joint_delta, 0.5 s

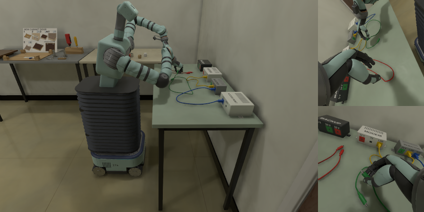R joints 76 17 -50 103 69 -115 140, 510 114 872, -3 48 -88, 97 -20 -14, 7, tips 12 28 104, 20 48 105, 6 48 106. L joints 32 124 -24 121 156 -55 -33, 415 339 945, -5 9 -99, -53 84 10, 30, tips 13 -18 104, 20 -61 105, 5 -60 105. Torso joints 150. Base. Camera 380 -1266 1343, -1 87 -50, 100 2 0

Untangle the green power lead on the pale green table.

R572430457350558462404493t502512496i499495498m499494497 L500500500500500500500499t500500500i500500500m500501500 B500500500
